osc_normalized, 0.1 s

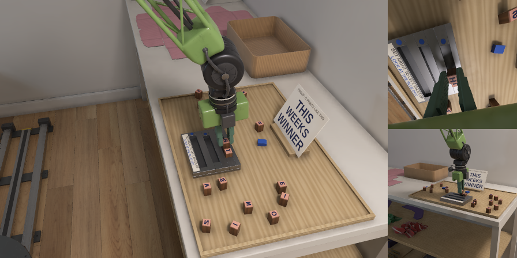R 914 -31 46, 10 1 -99, 99 6 10, 17. Camera 725 -653 651, 13 75 -65, 98 -17 -1

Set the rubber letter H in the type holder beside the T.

[-0.003, 0.001, -0.015, 0.000, 0.000, 0.000, 0.79]
